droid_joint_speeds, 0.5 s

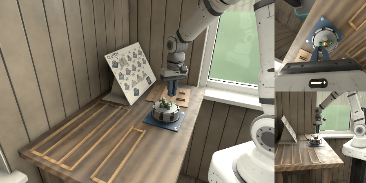R joints 81 15 119 0 46 -167, 129 -429 136, 0 -1 -100, 100 -6 0, 12. Torso joints 504. Base. Camera 540 220 507, -31 -84 -44, -94 34 1

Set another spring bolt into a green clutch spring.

[0.00, 0.04, 0.04, 0.00, -0.08, 0.00, 1.00, 0.000, 0.000, 0.000, 0.000]
